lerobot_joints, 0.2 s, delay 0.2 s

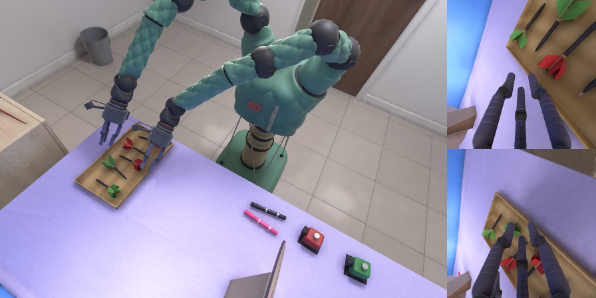R joints 33 26 53 51 71 10 102, 671 -455 69, 68 0 -73, -36 -87 -34, 28. L joints -39 71 47 25 82 -42 81, 670 -261 67, 82 0 -58, -29 -86 -41, 28. Torso joints 224. Camera 981 153 886, -54 -21 -82, -49 86 10
{"right_j1.pos": 32.6, "right_j2.pos": 26.2, "right_j3.pos": 53.4, "right_j4.pos": 51.3, "right_j5.pos": 71.3, "right_j6.pos": 9.6, "right_j7.pos": 102.2, "right_grip.pos": 28, "left_j1.pos": -38.9, "left_j2.pos": 71.3, "left_j3.pos": 46.6, "left_j4.pos": 25.3, "left_j5.pos": 82.2, "left_j6.pos": -42.2, "left_j7.pos": 81.1, "left_grip.pos": 28, "t1.pos": 224.4}

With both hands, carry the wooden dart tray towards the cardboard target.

{"right_j1.pos": 33.3, "right_j2.pos": 29.5, "right_j3.pos": 57.5, "right_j4.pos": 44.2, "right_j5.pos": 73.9, "right_j6.pos": 10.0, "right_j7.pos": 99.0, "right_grip.pos": 28, "left_j1.pos": -38.0, "left_j2.pos": 77.1, "left_j3.pos": 44.5, "left_j4.pos": 22.4, "left_j5.pos": 80.9, "left_j6.pos": -42.2, "left_j7.pos": 82.3, "left_grip.pos": 28, "t1.pos": 224.3}
